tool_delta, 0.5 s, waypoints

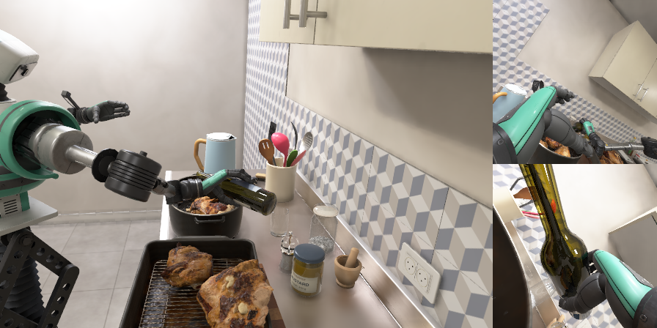R 5 464 1073, 88 47 0, 41 -76 51, 64, tips 19 5 125, 21 83 125, 4 85 125, -13 81 121, -27 81 109. L -494 276 1334, 59 8 -81, -75 43 -50, 96, tips 15 12 123, 21 -106 124, 4 -106 125, -13 -107 122, -28 -104 102. Camera 664, 1 32 95, 100 -4 0

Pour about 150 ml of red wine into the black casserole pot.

R499501497500500500485t498542492i500482497m500490498r500496500l500500500 L501501499500500500500
